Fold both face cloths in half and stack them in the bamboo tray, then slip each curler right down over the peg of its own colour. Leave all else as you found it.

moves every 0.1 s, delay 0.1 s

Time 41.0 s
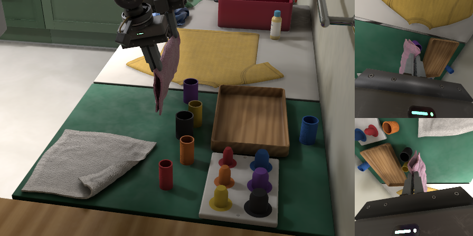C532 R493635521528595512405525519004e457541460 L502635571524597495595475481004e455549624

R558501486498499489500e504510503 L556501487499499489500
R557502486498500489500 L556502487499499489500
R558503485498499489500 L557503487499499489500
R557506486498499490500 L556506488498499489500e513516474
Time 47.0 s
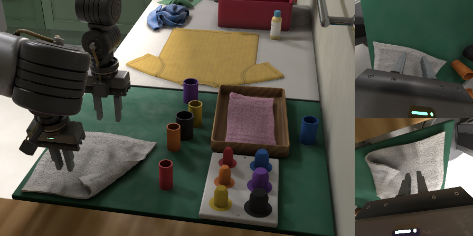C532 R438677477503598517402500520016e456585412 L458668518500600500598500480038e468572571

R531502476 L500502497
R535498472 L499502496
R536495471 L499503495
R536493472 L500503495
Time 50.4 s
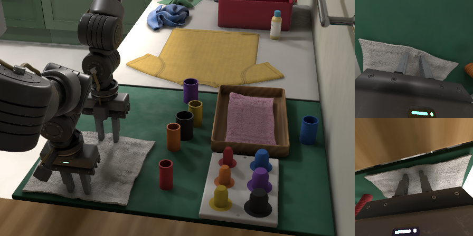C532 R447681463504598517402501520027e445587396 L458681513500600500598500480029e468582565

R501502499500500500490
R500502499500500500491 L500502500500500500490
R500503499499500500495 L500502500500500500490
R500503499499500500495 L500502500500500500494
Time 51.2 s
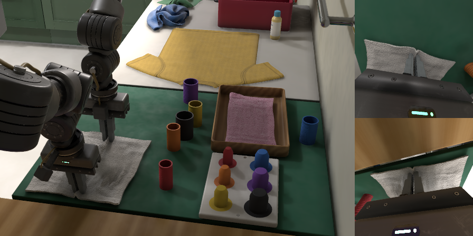C532 R447680463504598517402500520005e445587395 L457681513500600500598500480005e468582565

R503488500499500499490 L503488502500500500490
R506474502499500498500 L506473503500500498500
R508460503499500497500 L508460504500499497500
R509449504499500497500 L510449505500499496500
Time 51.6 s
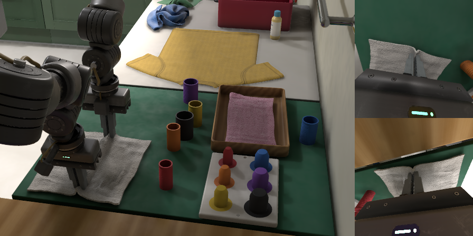C532 R449676463505598517402502520003e446583396 L459676513501600499598499479004e468579567

R510445504499499497500e500452504 L511445505500500497500e495448508
R514445505499499496500e498450506 L515444507500500496500e491440508
R519447506499500495500 L519446508500499495500e490447512
R527452510498500494500 L527451511499499494500e491460518
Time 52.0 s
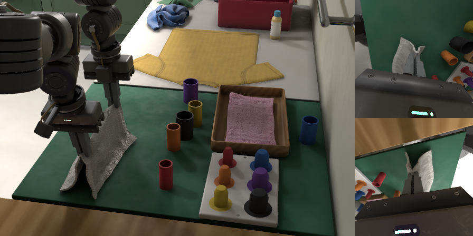C532 R453654465510598516402507519003e446564398 L464654515507600499598493480004e466558570

R536459513498499493500 L535459515499500493500e492470521
R546470518498499492500 L545470519499500492500e494480522
R552481520498499491500 L551481521499499491500e497489522
R556491520498500491500 L554491522499499490500e499497521
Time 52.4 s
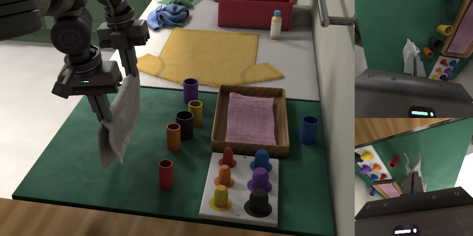C532 R467637470519597514403516519003e446551403 L477637520516599497597484481004e463545579

R556498520498500491500 L555497522499499490500e501503519
R556501521498499490500 L555500522498499490500e502507517
R556501521498499490500 L555501522498499490500e504512517
R556501521499499490500 L555502523499499490500
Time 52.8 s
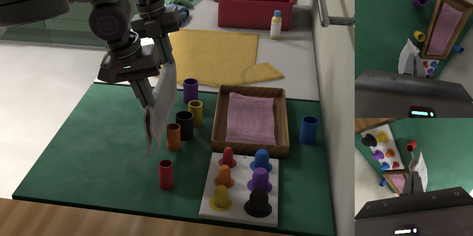C532 R490634479531595512406528517003e452551415 L500634529528596495594472483004e463545587

R557501521499499490500 L555501523499499490500
R557502520498500490500 L555501522499499490500
R557503520498500490500 L555502522499499491500
R556504521498500490500e511511537 L556503522499499491500
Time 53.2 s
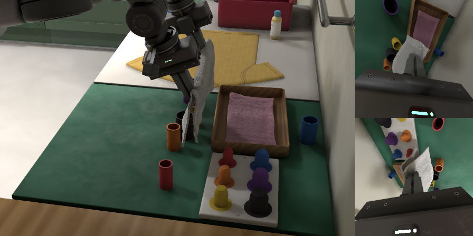C532 R513634487542590510410540515003e458554428 L522634538540592494590460484004e465551592

R556506521499499491500e510512539 L555505522499500491500
R556507521499499492500 L555507522499500491500
R556509520499499493500 L554509522499499492500
R555512519498500493500 L553511521499499493500
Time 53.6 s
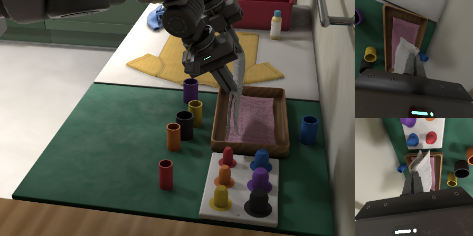C532 R536636496551585509414550514003e463559444 L544636546549587492585450485004e467558592

R552514518499500493500 L551513520499499494500
R542519514499500494500 L541518516500499495500
R530524510499500496500 L529523512500499496500
R514531504 L513530506
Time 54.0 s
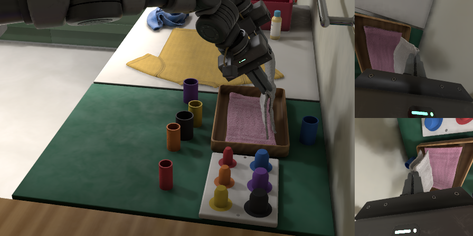C532 R556641504557581509418556512003e464572466 L564641554555583491582444487004e469570583

R500535501 L500535503
R487534500500500501500 L486534502501500502500
R477530501500500504500 L476530503501500504500e501501522
R471528501500500506500 L471527504501500505500e501496524
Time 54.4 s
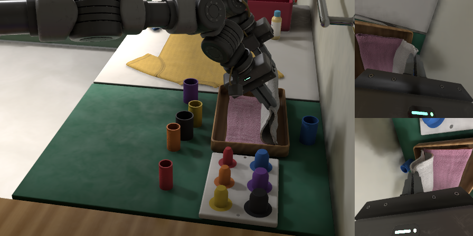C532 R558653506558581509419557512003e463582472 L566653556556582492582443487004e469580581

R470526502500500506500 L469525504501500505500
R471525502500500505500e502502484 L470525504501500506500
R472525501500501505500e501503487 L472524504500499505500
R473524501500501504500e501505489 L473523503500499504500
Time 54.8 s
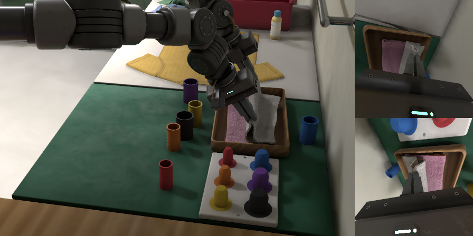C532 R546663507552585510415551512003e464583465 L554663558550586493585449486004e469579590

R474523501500500504500 L474522504501500504500
R479518501500500503500 L478518503501500504500
R484515500500500503500 L483514502
R491509499 L490508501
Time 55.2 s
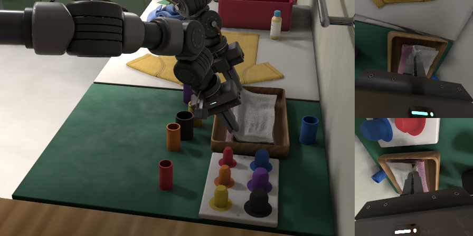C532 R537672509548587510412547513003e465585461 L545671560546589493588454486004e468580596

hold
R498502498
L499501500
hold
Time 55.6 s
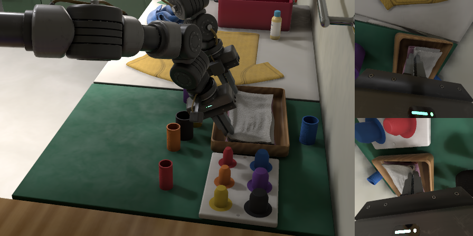C532 R534673509547588510412545513003e465586460 L542673560545589493588455487004e468581597

hold
R499502498500501500524 L499501500500500501523
hold
hold
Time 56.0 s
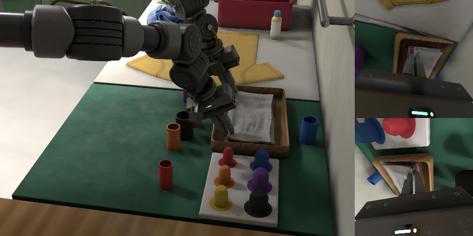C532 R534674509547588510412545514014e465586460 L542673560544589493588455487010e468581597

R500501499
hold
hold
R499497499 L499497500
R498491498 L498492500
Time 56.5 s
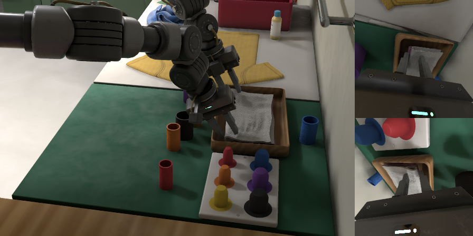C532 R534674508547588510412545514027e465587460 L542673560544589494588455487027e468581597

R497481494 L494481501
R495469489500501501500 L490469501
R492464484500504502503 L483459503500499501500
R489468480501507504500 L474456504500498503500
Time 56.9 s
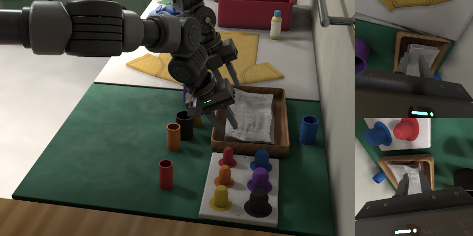C532 R533667506546588510412545514027e465581455 L540667560544589493588455487027e468575601

R487479477502511506504e499481483 L465461506500497506500e491464519
R486490475502514508500 L456470508500495508500
R486497474502516509504 L449478509500493511500
R486499474502517509500 L445485510500493512500
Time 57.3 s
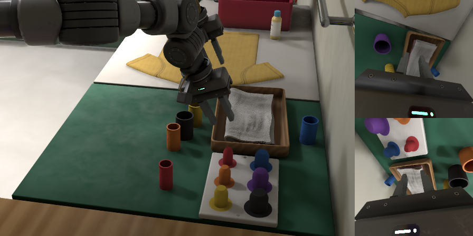C532 R528657497541591506412538528034e465573448 L527651563539592495592461490027e464561609

R486499473502518509504 L443488511500492513500e490483516
R485500474502517509500 L442490510500492514500e490484515
R485499474502517509504 L443490509500492514500e490486514
R485499474502517510500 L442490510500492514500
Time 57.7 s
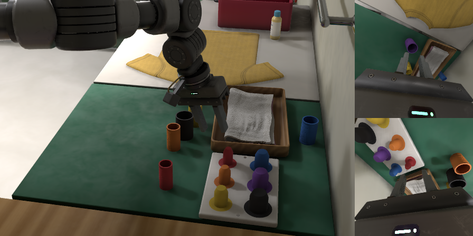C532 R522657486530595500417526550042e464573442 L504645567523597499597477501027e460554617

R485499474502517509504e498497487 L445490509500493513500
R485499475503517509500e497492485 L449490509500493512500
R485499475503517509504e497489487 L459492507500494510500
R485499474502517509500e497491488 L471495504500496508500e494492506
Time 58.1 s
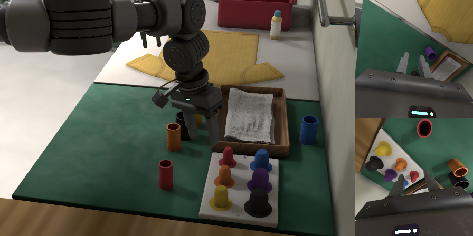C532 R516657476517598498429514570050e463572436 L482641571507600500599493511027e456550624

R486499475502516509503e497492488 L484498502e496492502
R487499478502515508500e497493489
R489499482502512507500e497492491 L498500500
R492499488501508505500e498496494
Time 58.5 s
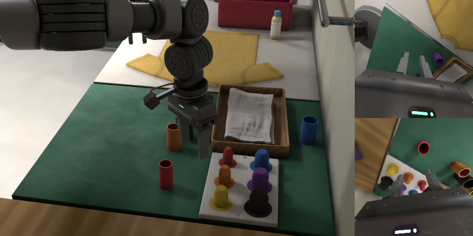C532 R510656466505600499446503584057e462568431 L474639573500600500599500514027e454547625

R496499494500504503500
R498500498500502501500
hold
hold
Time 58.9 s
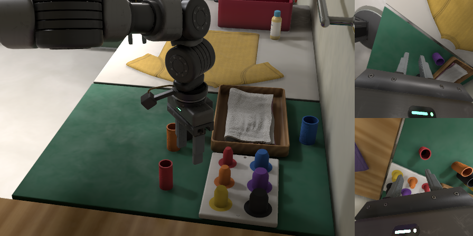C532 R508656463500600500453500588057e461567429 L474639573500600500599500514027e454547625

hold
B500500505
B500500519
R500500501 L499500501 B500500538
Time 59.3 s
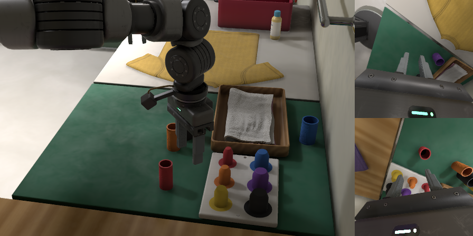C532 R508656464500600500453500588057e461567429 L474639573500600500599500515027e453547626

R500499503 L499500503 B500500552
B500500558
R500499502 B500500553
B500500539
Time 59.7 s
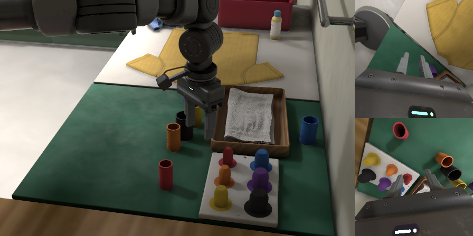C532 R515656488500600500440500580057e472567444 L464639591500600500596500529027e438547638

B500500519
R500500496 L501500497
L501500497 B500500500
B500500502
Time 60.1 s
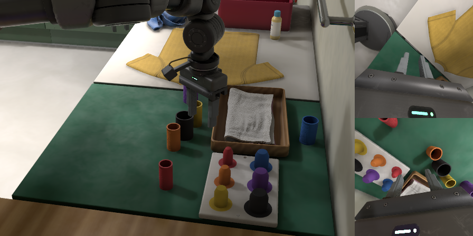C532 R516656496500600499436500577057e478567454 L460639597500600500594500534027e429547644

R500500501 B500500505
B500500507
B500500509
B500500510
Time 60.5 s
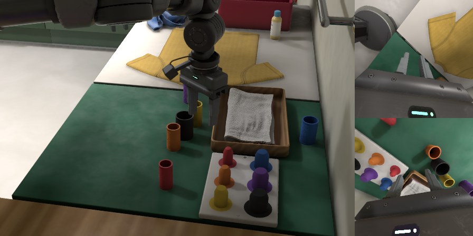C532 R516656499500600500435500576057e478567455 L459639598500600500593500536027e428548645

B500500511
B500500512
B500500513
B500500515
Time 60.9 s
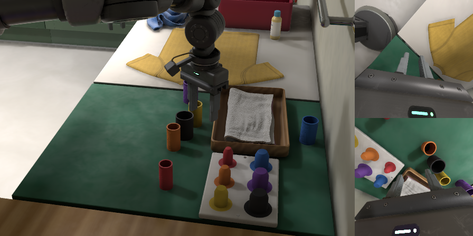C532 R517656504500600500432500573057e480567459 L456639601500600500592500539027e424548647

B500500516
B500500516
B500500516
B500500517
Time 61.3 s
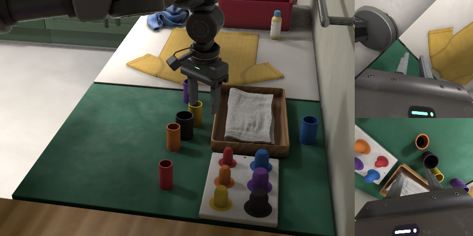C532 R518656511500600500429500570057e483567464 L453639606500600500590500543027e418548650

B500500518
B500500518
B500500518
B500500518
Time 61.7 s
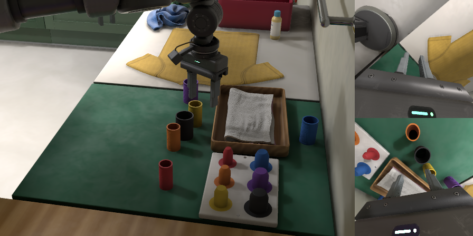C532 R518656520500600500425500566057e486567471 L448639611500600500588500548027e411548653

B500500518
B500500518
B500500518
B500500517
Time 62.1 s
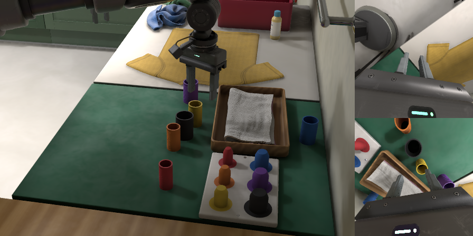C532 R518656529500600500422500562057e488567478 L443639616500600500585500552027e404548656

B500500516
B500500515
B500500515
B500500514
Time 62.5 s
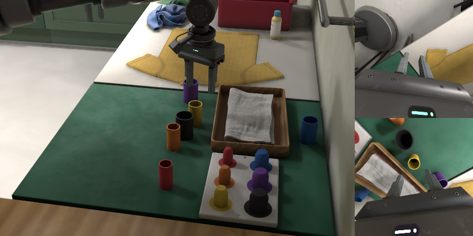C532 R517656536500600500419500559057e490567485 L438639620500600500583500556027e397548658

B500500513
B500500511
B500500509
B500500508
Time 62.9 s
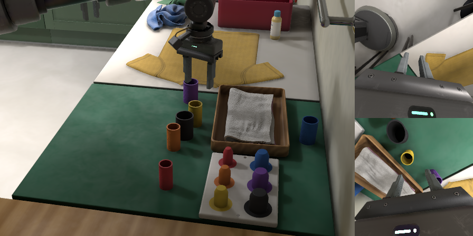C532 R516656542500600500417500556057e491567490 L434639623500600500581500559027e392548659

B500500507
B500500506
B500500504
hold
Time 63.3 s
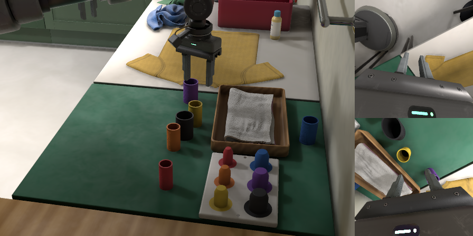C532 R516656545500600500416500554057e492567493 L432639624500600500579500561027e389548660

hold
hold
hold
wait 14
R499500502500502500500
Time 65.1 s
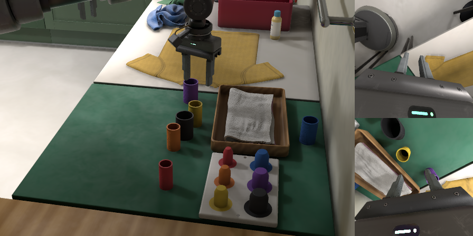C532 R516656545500600500416500554057e492567493 L432639624500600500579500561027e389548660

R499500505500504500500e498497506
R498500510500508500500e496495511
R497499515500512500500e495498515
R495500519500515500500e495504517
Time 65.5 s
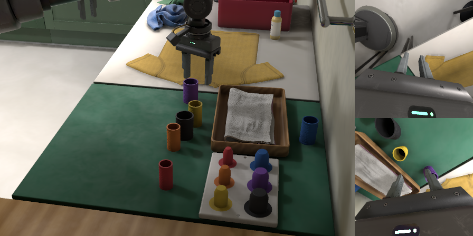C532 R515656548500600500420500561057e491566495 L432639624500600500579500561027e389547660

R495500522500517500500e494505519
R495504522500518500500
R495507522500518500500
R495511521500516500500
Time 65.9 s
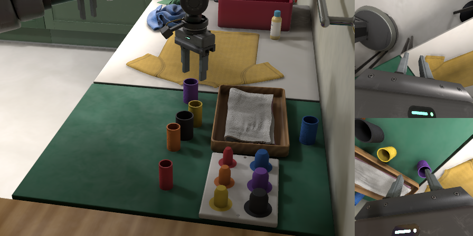C532 R513657557500600500437500578057e488568503 L432639624500600500579500561027e389547660

R496514518500514500500
R497513512501510500500
R498509507501506499500
R500503503500503499500
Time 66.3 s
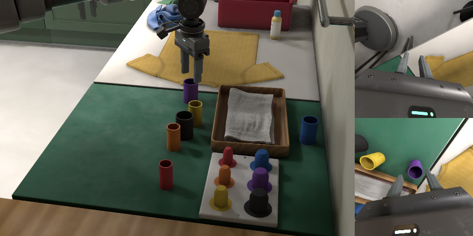C532 R512662563500600500452500588057e485574511 L432639624500600500579500561027e389547660

R499501501500501500500
hold
hold
hold
R500503500
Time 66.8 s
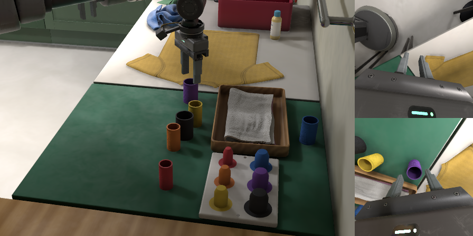C532 R512663564500600500454500589057e485575512 L432639624500600500579500561027e389547660

R500508500
R500515501
R500520501
R500518501
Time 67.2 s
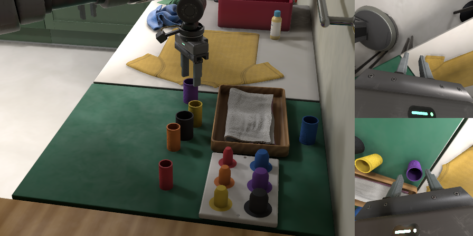C532 R512666564500600500454500589057e485577513 L432639624500600500579500561027e389547660

R499513500500500500481
R500506500
R500503500
hold
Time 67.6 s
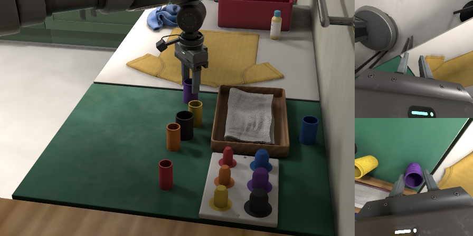C532 R512672564500600500454500589043e484581514 L432639624500600500579500561027e389547660

hold
R500501500500500500495
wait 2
R501496496
R503490491
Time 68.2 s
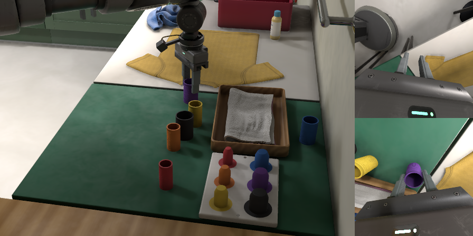C532 R512672564500600500454500589042e484581514 L432639624500600500579500561027e389548660

R506479482
R509470475e513475472
R512464468e513470466
R513463463e511466462
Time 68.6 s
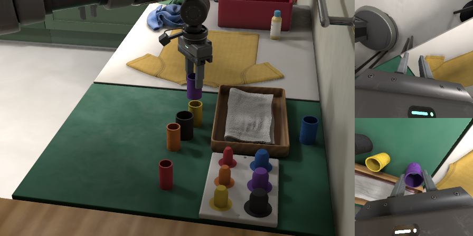C532 R515662556500600500454500589042e488575506 L432639624500600500579500561027e389547660

R514469457e509468460
R517475452e508476457
R518485449
R519492448
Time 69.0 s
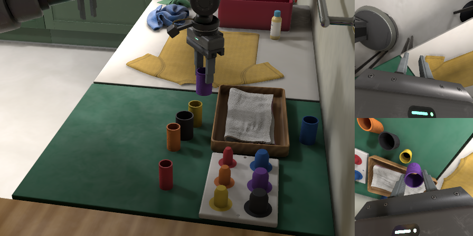C532 R521650538500600500454500589042e492563489 L432639624500600500579500561027e389548660

R519498447
R519499447
R519499447e500495461
R519499447499500499500
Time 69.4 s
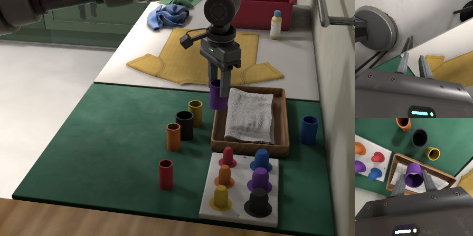C532 R528649517500600500454499589042e494562471 L432639624500600500579500561027e388548660

R519500447
R519500447
R519500447
R519500447
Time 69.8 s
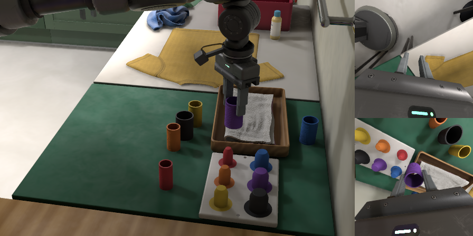C532 R536649495500600500454500589042e493561457 L432639624500600500579500561027e389548660

R519500447
R518501449
R517507453
R514514459
